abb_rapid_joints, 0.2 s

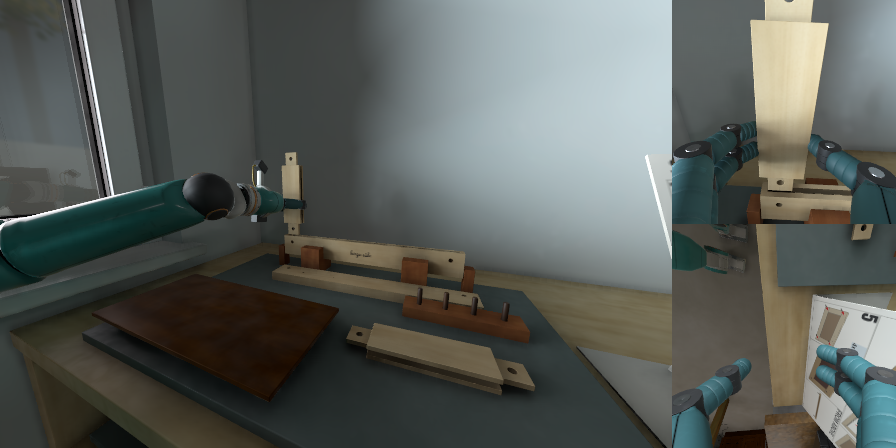R joints 100 56 -68 122 98 -103 71, 368 -145 200, 11 -20 -97, 96 28 5, 66, tips 0 -42 146, 12 41 146, -12 41 146. L joints 12 57 2 112 1 -44 145, 568 488 182, 96 26 -14, 26 -97 -1, 44, tips 0 30 145, 12 -31 146, -12 -31 146. Torso joints 483. Base. Head 37 10. Camera 182 56 235, 79 59 -18, 60 -80 0
T_ROB_R: MoveAbsJ [100.2,56.5,-68.0,121.8,98.3,-103.3,71.0], vmax, fine, tool0;
T_ROB_R: g_MoveTo 65.6;
T_ROB_R: Set_thumb [0.0,-42.1,145.6];
T_ROB_R: Set_index [11.5,40.6,146.5];
T_ROB_R: Set_middle [-11.5,40.6,146.5];
T_ROB_L: MoveAbsJ [11.9,57.0,1.8,112.1,1.5,-44.1,145.4], vmax, fine, tool0;
T_ROB_L: g_MoveTo 43.7;
T_ROB_L: Set_thumb [0.0,30.2,144.8];
T_ROB_L: Set_index [11.5,-30.7,146.4];
T_ROB_L: Set_middle [-11.5,-30.5,146.4];
Set_torso [483.0];
Set_base [0.0,0.0,0.0];
Set_head [37.0,10.3];

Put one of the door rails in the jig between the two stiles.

T_ROB_R: g_MoveTo 65.7;
T_ROB_R: Set_thumb [0.0,-41.1,145.5];
T_ROB_R: Set_index [11.5,40.8,146.5];
T_ROB_R: Set_middle [-11.5,40.8,146.5];
T_ROB_L: MoveAbsJ [11.7,56.5,1.7,111.9,1.0,-43.7,145.4], vmax, fine, tool0;
T_ROB_L: g_MoveTo 29.2;
T_ROB_L: Set_thumb [0.0,2.7,135.0];
T_ROB_L: Set_index [11.5,-8.0,139.7];
T_ROB_L: Set_middle [-11.5,-7.9,139.7];
Set_base [-0.1,0.1,0.0];
